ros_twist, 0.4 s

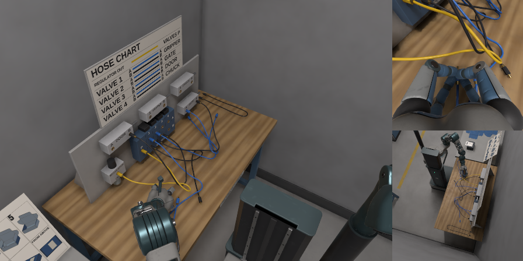R -196 -463 61, -68 -34 -66, 10 84 -53, 11, tips 0 -12 150, 5 0 147, 0 18 154, -18 0 154. Base. Camera 357 42 1146, -61 -39 -69, -54 84 1

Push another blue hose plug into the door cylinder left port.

twist: {linear: {x: 0.000, y: 0.000, z: 0.004}, angular: {x: 0.00, y: 0.00, z: 0.00}}
gripper: {position: 0.000}
thumb: {thumb_x: 0.000, thumb_y: 0.000, thumb_z: 0.000}
index: {index_x: 0.000, index_y: 0.000, index_z: 0.000}
middle: {middle_x: 0.000, middle_y: 0.000, middle_z: 0.000}
ring: {ring_x: 0.000, ring_y: 0.000, ring_z: 0.000}
cmd_vel: {linear: {x: 0.000, y: 0.000}, angular: {z: 0.000}}
